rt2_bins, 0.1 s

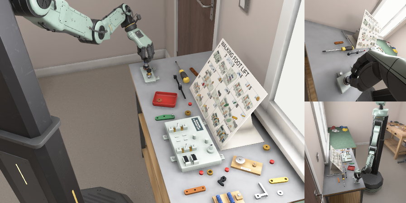R 689 -77 88, -1 -2 -100, -39 -92 2, 17, tips 20 38 148, 30 74 149, 8 73 149, -13 49 76. Base. Camera -578 -664 965, 70 31 -65, 37 -93 -5

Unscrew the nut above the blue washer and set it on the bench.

0 128 128 128 127 127 147 251 128 128 128 128 128 128 128 128 128 128 128 127 128 128 128
